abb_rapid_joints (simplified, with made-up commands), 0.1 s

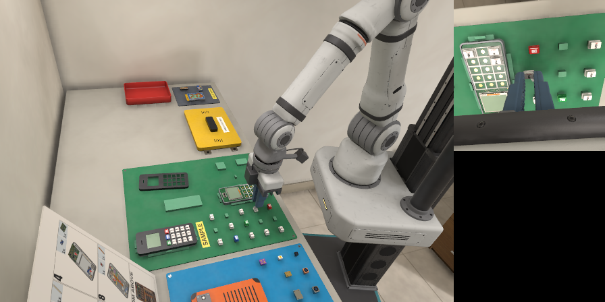R joints -30 14 129 0 37 13, 396 197 34, 0 0 -100, -31 95 0, 11. Torso joints 436. Camera 533 767 645, -5 -78 -62, -100 -1 9
MoveAbsJ [-30.4,14.5,128.7,-0.1,36.7,12.7], v10, fine, tool0;
g_MoveTo 11.2;
Set_torso [436.2];

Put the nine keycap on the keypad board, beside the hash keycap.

MoveAbsJ [-23.9,12.3,131.8,-0.6,35.8,6.6], v300, fine, tool0;
g_MoveTo 9.6;
